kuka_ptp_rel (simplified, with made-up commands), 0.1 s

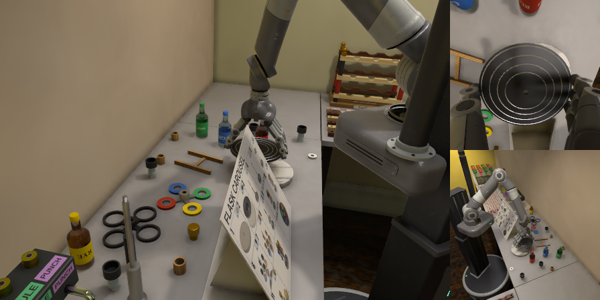R joints -58 43 -34 121 37 36 106, 453 211 106, -1 -1 -100, -58 -82 1, 152, tips 0 -97 173, 30 94 176, 0 99 174, -30 95 175. Torso joints 840. Base. Camera -481 758 660, 80 -37 -47, -40 -91 3

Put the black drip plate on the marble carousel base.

PTP_REL {A1 0.27, A2 -0.26, A3 0.21, A4 1.57, A5 1.71, A6 -1.48, A7 0.34}
